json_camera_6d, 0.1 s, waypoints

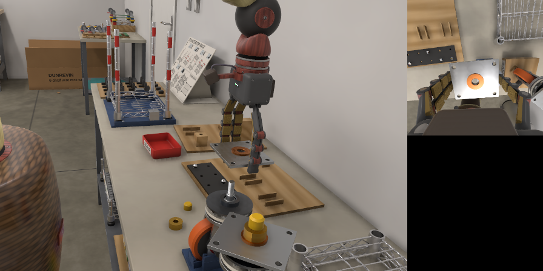R 77 41 771, -7 93 37, 30 38 -88, 110. Base. Camera 542, 7 -92 -38
{"arm": {"position": [0.077, 0.041, 0.771], "rotation": [0.952, -0.045, 0.303, 0.297, 0.377, -0.878], "gripper": 0.110}, "base": [0.000, 0.000, 0.000]}

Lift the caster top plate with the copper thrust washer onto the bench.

{"arm": {"position": [0.096, 0.020, 0.830], "rotation": [0.954, -0.047, 0.294, 0.290, 0.382, -0.878], "gripper": 0.101}, "base": [0.001, 0.000, 0.000]}
